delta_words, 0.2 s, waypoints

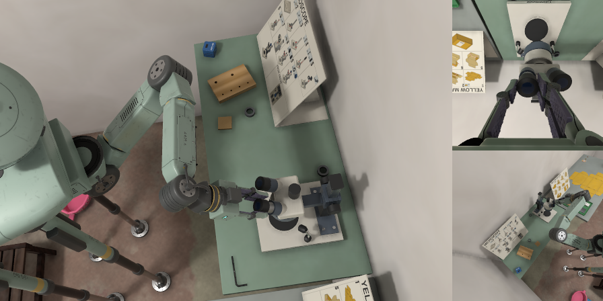R -14 1009 305, 71 70 8, -12 1 99, 36. Base. Camera 1295, -9 90 42, 100 10 0

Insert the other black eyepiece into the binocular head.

R right 1 down 2 ccw 1 close 10 B500500500
